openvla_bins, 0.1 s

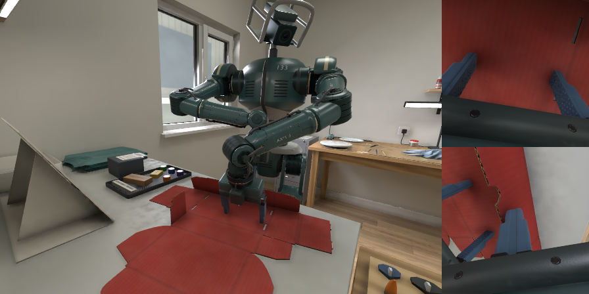R 95 120 659, -12 99 -1, 42 6 90, 0. L 65 189 583, 12 86 49, 90 11 -41, 95. Base. Camera 1127, 2 -98 -22

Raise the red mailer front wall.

123 118 134 141 113 120 0 128 128 128 128 128 128 222 128 128 128
